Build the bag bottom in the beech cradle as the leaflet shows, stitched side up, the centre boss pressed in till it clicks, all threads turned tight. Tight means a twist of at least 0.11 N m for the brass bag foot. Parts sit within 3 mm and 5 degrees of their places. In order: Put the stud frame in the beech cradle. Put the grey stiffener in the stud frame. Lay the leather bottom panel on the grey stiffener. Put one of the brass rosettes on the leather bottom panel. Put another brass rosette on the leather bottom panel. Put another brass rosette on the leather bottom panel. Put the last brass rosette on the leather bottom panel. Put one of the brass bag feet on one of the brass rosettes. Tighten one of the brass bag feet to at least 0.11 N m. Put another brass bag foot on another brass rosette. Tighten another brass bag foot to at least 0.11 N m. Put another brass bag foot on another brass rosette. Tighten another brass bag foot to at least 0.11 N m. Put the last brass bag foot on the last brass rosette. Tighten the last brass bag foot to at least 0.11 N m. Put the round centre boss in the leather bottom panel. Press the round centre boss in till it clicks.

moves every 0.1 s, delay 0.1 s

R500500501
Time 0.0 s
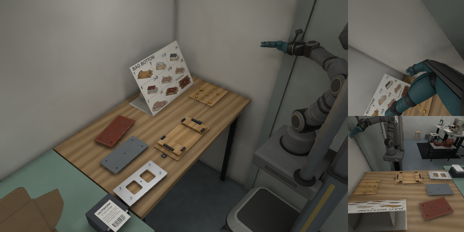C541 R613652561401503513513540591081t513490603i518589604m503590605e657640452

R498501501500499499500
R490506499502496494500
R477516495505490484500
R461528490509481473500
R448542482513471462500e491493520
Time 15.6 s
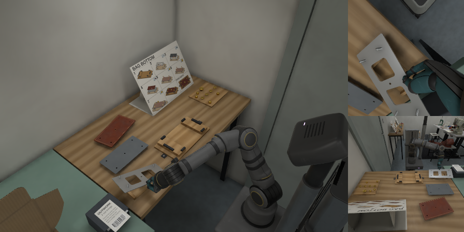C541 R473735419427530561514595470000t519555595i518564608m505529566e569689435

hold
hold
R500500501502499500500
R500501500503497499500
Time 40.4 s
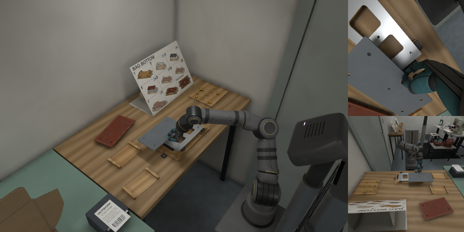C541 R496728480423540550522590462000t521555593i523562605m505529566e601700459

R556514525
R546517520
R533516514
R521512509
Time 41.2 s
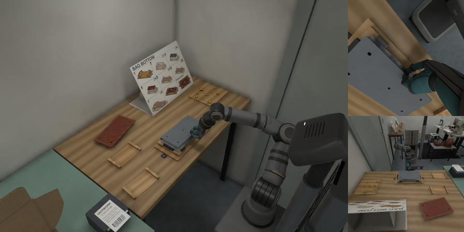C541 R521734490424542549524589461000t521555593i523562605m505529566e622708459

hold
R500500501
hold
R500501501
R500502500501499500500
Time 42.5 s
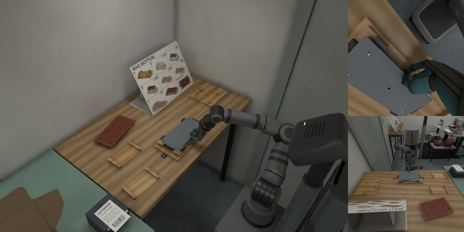C541 R521738490423543548525589461000t521555593i523562605m505529566e623708459

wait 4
R499500500
hold
hold
Rt503485509i501508500
Rt503482509
Rt503482509i501509500
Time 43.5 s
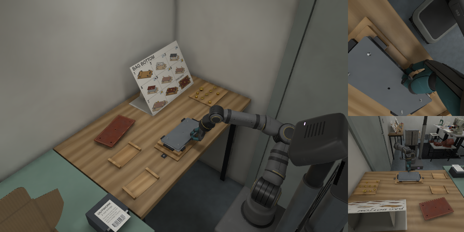C541 R521738490423543548526589461000t522553594i523562605m505529566e623708459

Rt502491504i501509500
Rt500502500i501510500
R499501500t499506498i502510500
hold
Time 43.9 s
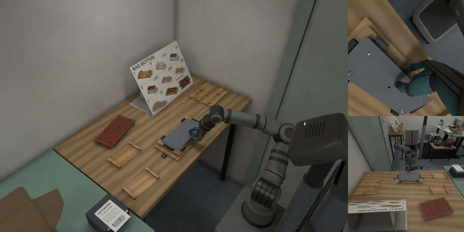C541 R521738490423543548525589461000t525537603i523565605m505528566e623708459

Rt499503499i503510500
Rt499502499
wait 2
R502502499
R505502497i501509500
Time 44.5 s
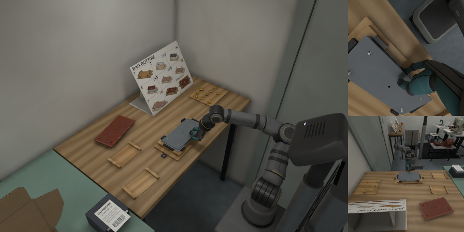C541 R520738490423543548525589461000t523544600i524566606m505528566e623708459

R508501494
R510501492i501509500
R511500491
R511499491i501507499
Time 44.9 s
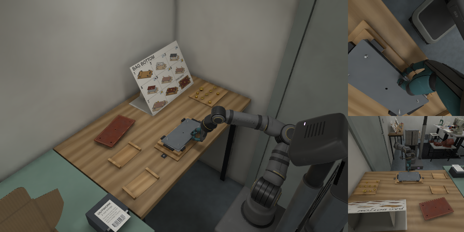C541 R523738488423543548525589462000t523544600i524567606m505528566e625708458

R510491491
R509481492t498503499i497498500
R509469493t497505497i495496500
R508462494t497506497
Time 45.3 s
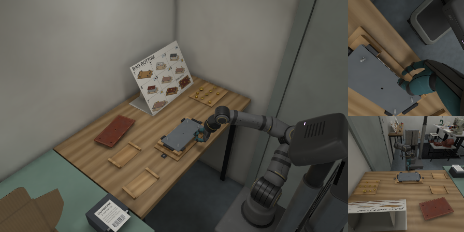C541 R526734485423543548525589461000t522545600i523572605m505528566e628709456

R506464495t498504497i496498500
R504473496t499503498
R502484498
hold
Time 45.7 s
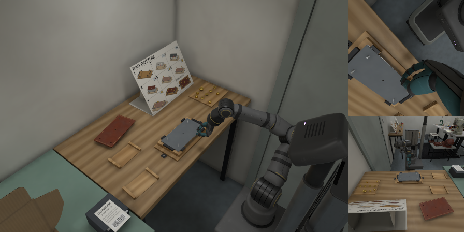C541 R528724484423543548525589461000t520550597i519569605m505528566e628706455

hold
hold
hold
B504502500
B515505500
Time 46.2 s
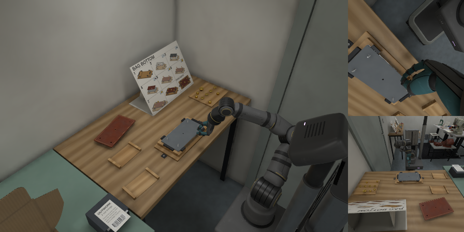C541 R529722484423543548526589461000t520550596i518569605m505528566e628706454

B531510500
B543515500
B549517500
B547516500
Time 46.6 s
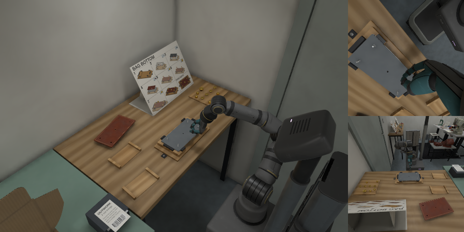C541 R518722488423543548525589461000t520550596i518569605m505528566e616706458

B539513500
B524508500
hold
hold
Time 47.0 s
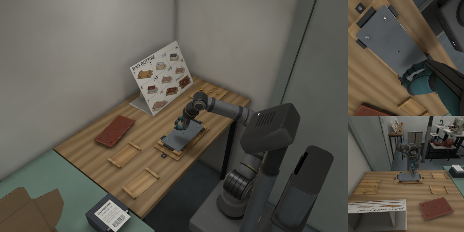C541 R502723493424543548526589461000t520550596i518569605m505528566e600706464

hold
hold
hold
hold
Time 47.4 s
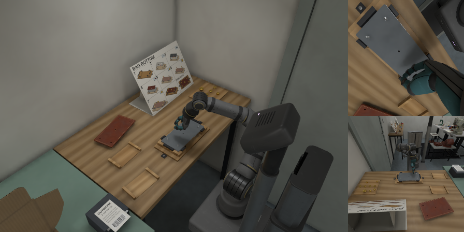C541 R501722493423543548525589461000t520550596i518569605m505528566e600706464

R493501501
R485502501501499500500
R470505503503497499500
R456508503504496499500
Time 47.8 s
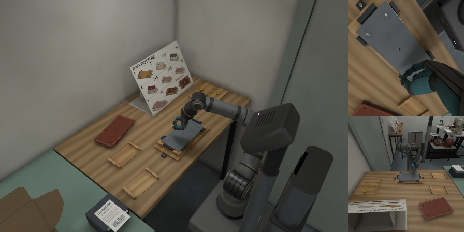C541 R500723493423543548526589461000t520550596i518569605m505528566e599705464

R443510504505495499500
R436511505506494499500
R432512505506494499500
R431513505507494499500
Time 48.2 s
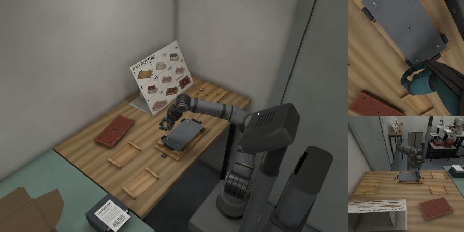C541 R481726495421542545529590468000t520550596i518569605m505528566e586702468

R432517505507494499500
R434521505507494500500
R439525504506494500500
R445527504506494500500e450519504
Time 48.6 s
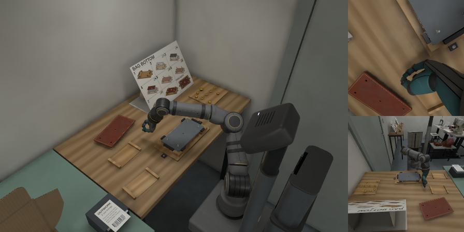C541 R458731496419539543532592477000t520551596i518569605m505528566e565701470

R458524503
R471518502503497500500
R484511501
R493505500501499500500
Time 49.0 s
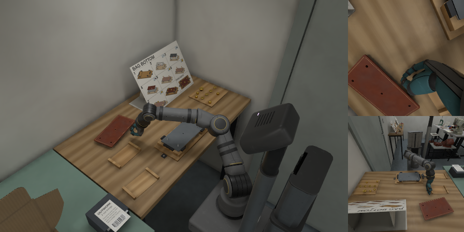C541 R445739497417538540534593483000t520550596i518569605m505528566e551707471

hold
hold
hold
R497503502
R492507504
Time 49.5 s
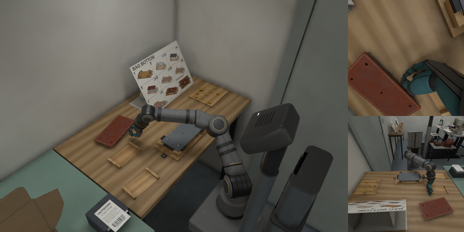C541 R444739497417538540534593483000t520551596i518569605m505528566e550708471

R485513507
R480515510
R479513510501500500500
R480507510
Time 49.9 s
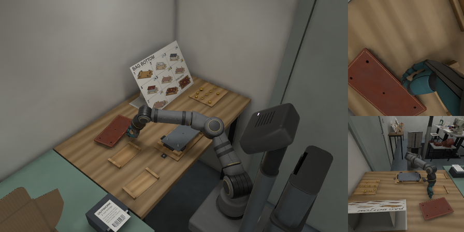C541 R439743499417538540534593483000t520550596i518569605m505528566e545710471

R484503508
R487501507
R492500505
hold
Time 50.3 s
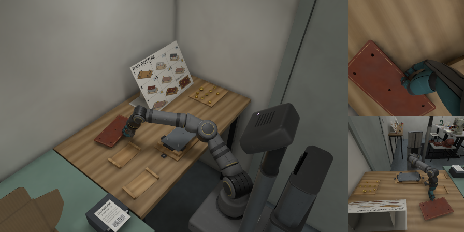C541 R433745502417538540534593484000t520550596i518569605m505528566e539714469

hold
Ri499499500
hold
Ri499498500
Rt500503497i500493500
Ri502496501
Rt500503498i502490499
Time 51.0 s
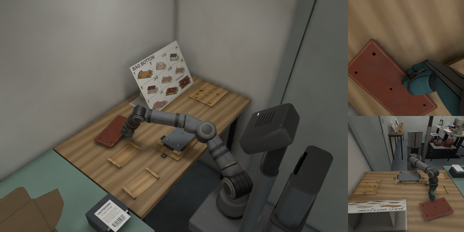C541 R433745502417537541534593484000t520552595i517565605m505528566e537714469

R500499500i502490498
Ri502490498
Rt499502499i501490498
Rt498504498i501490498
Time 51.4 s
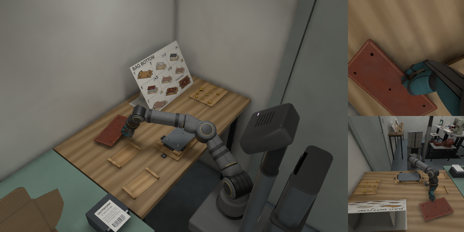C541 R433745502417537540534593484000t521552595i521561605m505528566e537714469

Rt499506497
Rt500507496
Rt500508495
hold
hold
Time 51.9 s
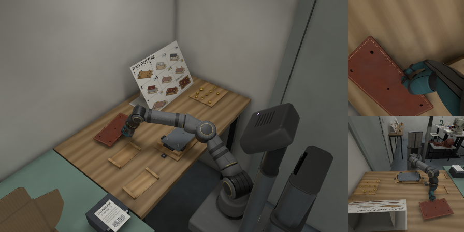C541 R433745502417537540534593484000t520553595i523561605m505529566e537714469

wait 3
R501499501
hold
hold
R501495500499500501500
R500489500498500503500
